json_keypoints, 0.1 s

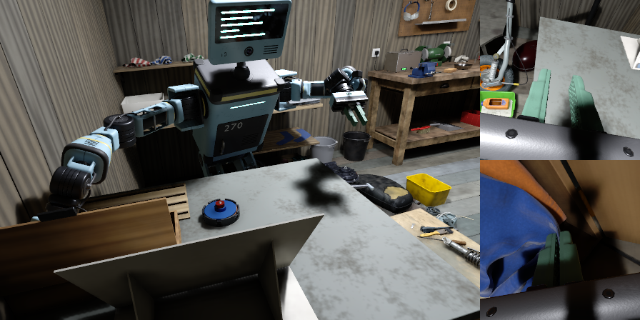R 596 -778 80, 34 -50 -80, 68 -46 57, 3. L 632 163 264, 83 -29 -47, -33 -94 1, 22. Base. Camera 1261 -553 558, -83 38 -42, 44 89 -7
{"right": {"points": [556.2, -718.9, 176.5, 588.8, -773.1, 73.9, 604.1, -783.4, 86.8]}, "left": {"points": [532.8, 197.9, 321.1, 625.5, 142.7, 264.5, 639.3, 182.5, 264.0]}, "base": [0.0, 0.0, 0.000]}

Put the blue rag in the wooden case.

{"right": {"points": [558.8, -726.9, 169.1, 594.6, -780.7, 67.5, 608.4, -789.6, 79.1]}, "left": {"points": [533.4, 197.9, 320.9, 626.0, 142.6, 264.3, 639.8, 182.5, 263.7]}}
